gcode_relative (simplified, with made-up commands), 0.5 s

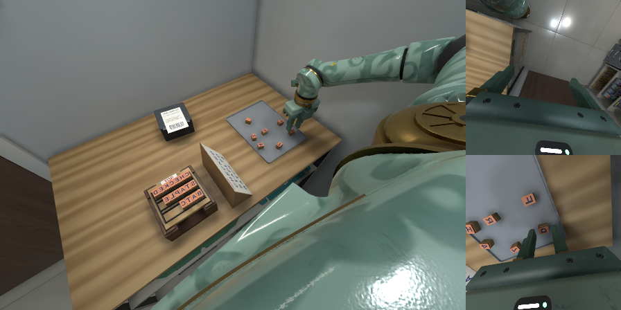R 346 -535 46, 0 0 -100, -28 -96 0, 31. L 334 461 348, 0 0 -100, 0 100 0, 110. Base. Head -40 56. Camera 129 -46 559, 43 -36 -83, -65 -76 0

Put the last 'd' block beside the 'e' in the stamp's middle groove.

T1 G91 G1 X-0.1 Y0.9 Z-14.1
